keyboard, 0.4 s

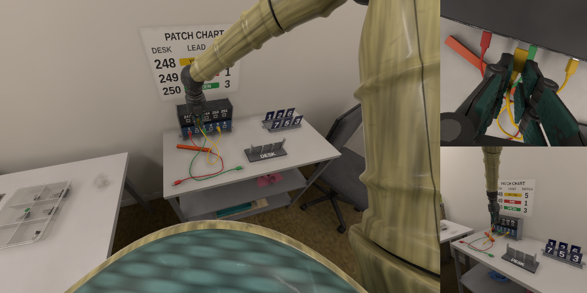R -107 454 586, -3 99 15, 97 -1 26, 13. Camera 609, 0 73 68, 100 0 0

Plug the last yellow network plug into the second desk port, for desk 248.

> a2 f1 w8 x13
